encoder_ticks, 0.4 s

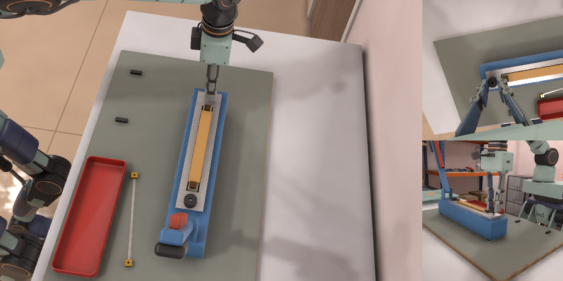R joints 13 52 48 80 -40 66 -145, 594 150 137, 0 -1 -100, 9 -100 1, 23. Torso joints 355. Base. Camera 635 -595 988, -2 58 -82, 99 14 7
2200,2638,2597,2954,1590,2803,399,23,355,0,0,2048

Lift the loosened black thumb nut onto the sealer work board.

2142,2632,2563,2918,1624,2814,564,16,355,0,0,2048
